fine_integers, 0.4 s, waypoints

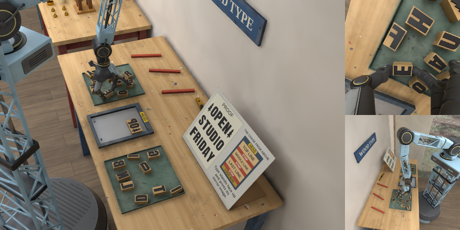R 488 -85 893, 3 0 -100, 99 -16 3, 48, tips 0 -37 176, 30 117 163, 0 34 178, -30 116 164. Base. Camera -603 -1003 2139, 64 31 -71, 49 -87 5
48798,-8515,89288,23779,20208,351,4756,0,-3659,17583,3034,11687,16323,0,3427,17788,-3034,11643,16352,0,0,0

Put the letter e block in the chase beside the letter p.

48453,-9304,93089,23948,19999,357,3291,0,-3427,17525,3034,11607,16382,0,3087,17714,-3034,11650,16343,0,-1,0
